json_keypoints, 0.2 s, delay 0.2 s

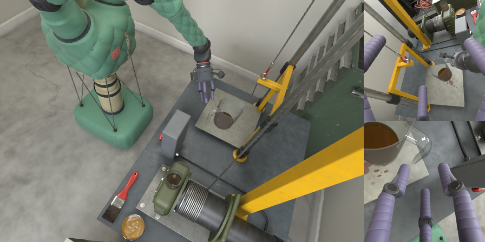R 674 -28 181, 50 -50 -71, 8 -79 61, 43. L 596 203 580, 31 -92 -26, -95 -29 -9, 102. Camera 765 -656 964, -15 50 -85, 88 46 11
{"right": {"points": [613.9, 32.0, 265.8, 671.8, -2.8, 161.7, 676.6, -52.7, 200.2]}, "left": {"points": [558.8, 312.9, 611.2, 537.6, 185.1, 574.7, 653.7, 220.9, 585.9]}}

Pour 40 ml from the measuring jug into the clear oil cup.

{"right": {"points": [620.9, 24.5, 253.0, 678.7, -10.3, 148.9, 683.6, -60.1, 187.3]}, "left": {"points": [558.7, 313.0, 611.3, 537.6, 185.2, 574.6, 653.7, 221.0, 586.0]}}
